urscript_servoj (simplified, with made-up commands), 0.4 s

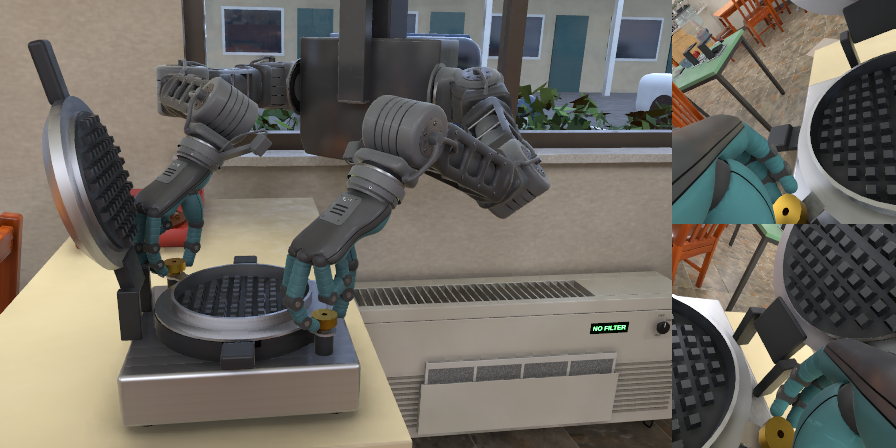R joints 92 4 -91 59 56 -79 75, 697 15 967, 1 -1 -100, 96 -28 1, 30, tips 15 24 124, 24 68 125, 6 68 125, -11 42 56. L joints 66 27 -35 60 52 -76 -9, 741 271 969, -1 1 -100, -92 38 1, 29, tips 15 -24 124, 24 -68 125, 6 -68 125, -10 -43 56. Torso joints 279. Base. Camera 1284 560 1261, -85 -43 -29, -46 89 2
right: servoj([1.5984, 0.0690, -1.5904, 1.0316, 0.9748, -1.3790, 1.3051])
right: rq_move(176)
right: set_thumb([0.015, 0.024, 0.124])
right: set_index([0.024, 0.068, 0.125])
right: set_middle([0.006, 0.068, 0.125])
right: set_ring([-0.011, 0.042, 0.056])
left: servoj([1.1475, 0.4686, -0.6066, 1.0478, 0.9043, -1.3260, -0.1535])
left: rq_move(178)
left: set_thumb([0.015, -0.024, 0.124])
left: set_index([0.024, -0.068, 0.125])
left: set_middle([0.006, -0.068, 0.125])
left: set_ring([-0.010, -0.043, 0.056])
set_torso([0.279])
set_base([0.000, 0.000, 0.0000])

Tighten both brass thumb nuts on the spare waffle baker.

right: servoj([1.5333, 0.2433, -1.4833, 1.1207, 1.2396, -1.0276, 0.4368])
right: rq_move(177)
right: set_thumb([0.014, 0.025, 0.124])
right: set_ring([-0.010, 0.041, 0.060])
left: servoj([1.1359, 0.4113, -0.6963, 1.1580, 0.4264, -1.4962, 0.7271])
left: rq_move(176)
left: set_thumb([0.015, -0.025, 0.124])
left: set_index([0.024, -0.069, 0.125])
left: set_ring([-0.010, -0.042, 0.060])
set_torso([0.282])
set_base([0.000, 0.000, 0.0001])
